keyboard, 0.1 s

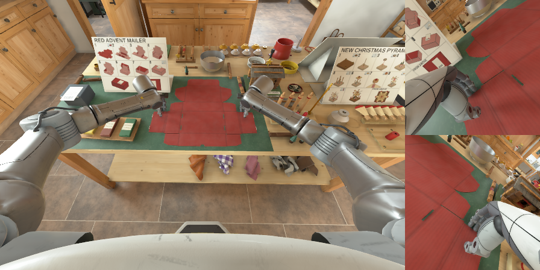R 233 645 613, 0 98 -19, 1 19 98, 36, tips 14 25 134, 25 79 136, 6 77 136, -11 77 131. L -228 645 618, 0 98 -19, -1 -19 -98, 37, tips 14 -26 134, 26 -80 136, 6 -77 136, -11 -77 131. Base. Head 0 54. Camera 1427, 0 82 58, 100 0 0

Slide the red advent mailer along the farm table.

R> r1 s12 x1 L> a1 s12 x2 index -1 1 0
